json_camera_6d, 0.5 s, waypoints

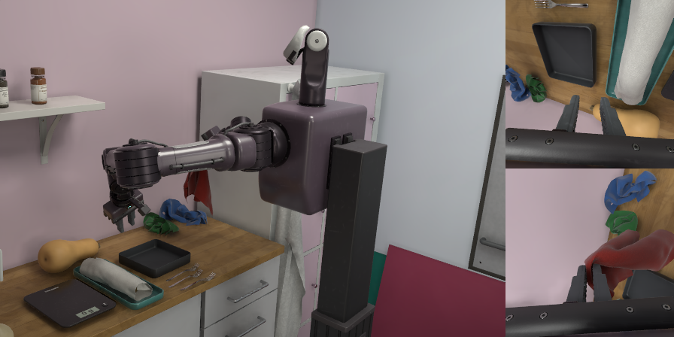R -181 -40 1875, -70 40 59, 54 84 7, 9. L -382 169 1666, -10 67 73, -67 50 -55, 29. Base. Camera 1708, 6 -96 -27
{"right": {"position": [-0.181, -0.040, 1.875], "rotation": [0.468, -0.369, 0.803, 0.543, 0.837, 0.068], "gripper": 0.009}, "left": {"position": [-0.382, 0.169, 1.666], "rotation": [0.733, 0.546, -0.405, -0.673, 0.497, -0.548], "gripper": 0.029}, "base": [0.000, 0.000, 0.000]}

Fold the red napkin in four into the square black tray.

{"right": {"position": [-0.177, -0.062, 1.867], "rotation": [0.535, -0.289, 0.794, 0.439, 0.898, 0.031], "gripper": 0.007}, "left": {"position": [-0.382, 0.169, 1.666], "rotation": [0.733, 0.546, -0.405, -0.673, 0.497, -0.548], "gripper": 0.029}, "base": [0.000, 0.000, 0.000]}
